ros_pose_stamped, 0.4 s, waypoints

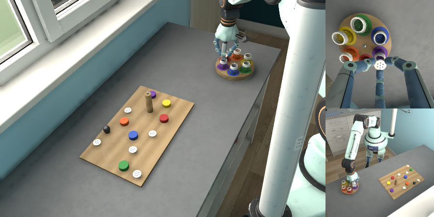R 619 -28 98, 1 0 -100, 7 100 0, 24, tips 0 -19 146, 18 11 146, -18 10 146. Base. Camera -308 482 854, 68 -16 -72, -29 -96 -6
pose: {position: {x: 0.6190, y: -0.0277, z: 0.0977}, orientation: {x: 0.036, y: 0.999, z: -0.002, w: 0.006}}
gripper: {position: 0.0241}
thumb: {thumb_x: 0.0000, thumb_y: -0.0187, thumb_z: 0.1465}
index: {index_x: 0.0179, index_y: 0.0109, index_z: 0.1465}
middle: {middle_x: -0.0177, middle_y: 0.0104, middle_z: 0.1464}
base: {forward: 0.0000, left: 0.0000, turn_left: 0.000}

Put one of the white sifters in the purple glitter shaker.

pose: {position: {x: 0.6192, y: -0.0288, z: 0.0874}, orientation: {x: 0.036, y: 0.999, z: 0.004, w: 0.011}}
gripper: {position: 0.0097}
thumb: {thumb_x: 0.0000, thumb_y: -0.0135, thumb_z: 0.1441}
index: {index_x: 0.0115, index_y: 0.0070, index_z: 0.1439}
middle: {middle_x: -0.0115, middle_y: 0.0066, middle_z: 0.1437}
base: {forward: -0.0001, left: -0.0002, turn_left: 0.000}
